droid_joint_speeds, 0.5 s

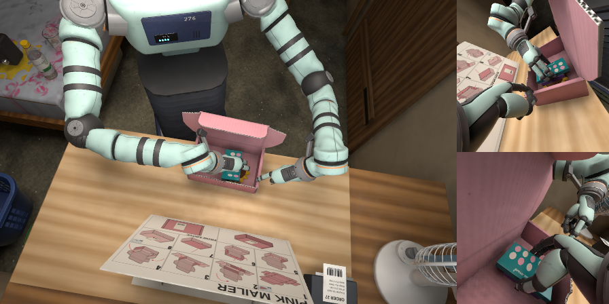R joints 81 29 -65 85 104 -62 17, 490 93 800, -26 10 -96, 34 94 0, 52, tips 12 7 105, 17 72 105, 4 72 105. L joints 61 42 -20 76 124 -117 -12, 571 207 831, -13 4 -99, -11 99 5, 0, tips 28 -66 80, 24 -92 102, 5 -34 54. Torso joints 156. Base. Camera 770 -19 1600, -37 13 -92, 21 98 5

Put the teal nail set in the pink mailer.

[0.00, 0.00, 0.00, 0.00, 0.00, 0.00, 0.00, 0.15, 0.000, -0.019, 0.000, 0.000, 0.017, 0.000, 0.000, 0.015, 0.000, 0.00, 0.00, 0.00, 0.00, 0.00, 0.00, 0.00, 1.00, 0.000, 0.000, 0.000, 0.000, 0.000, 0.000, 0.000, 0.000, 0.000, 0.000, 0.000, 0.000, 0.000]
